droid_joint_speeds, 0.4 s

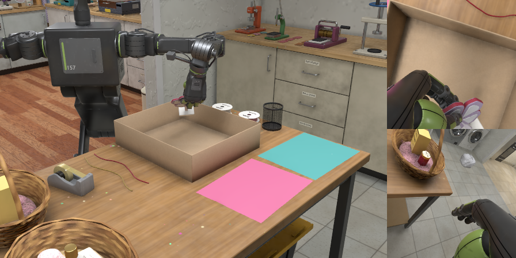R joints 70 79 -44 130 -103 88 -133, 397 -310 244, 0 0 -100, 100 0 0, 96, tips 15 -12 123, 21 106 124, 4 106 125, -13 107 122, -28 104 102. L joints 93 80 -84 94 106 -109 27, 321 418 190, -75 -24 -61, -63 1 77, 0, tips 16 -37 124, 24 -52 126, 5 -52 124, -13 -49 122, -27 -50 109. Torso joints 375. Camera 1760 454 699, -92 0 -40, 0 100 -1

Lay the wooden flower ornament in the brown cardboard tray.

[0.00, 0.00, 0.00, 0.00, 0.00, 0.00, 0.00, 0.00, 0.000, 0.000, 0.000, 0.000, 0.000, 0.000, 0.000, 0.000, 0.000, 0.000, 0.000, 0.000, 0.000, 0.000, 0.000, -0.27, 0.02, -0.11, 0.03, -0.09, 0.36, -0.10, 1.00, 0.000, 0.000, 0.000, 0.000, 0.000, 0.000, 0.000, 0.000, 0.000, 0.000, 0.000, 0.000, 0.000, 0.000, 0.000, 0.000]
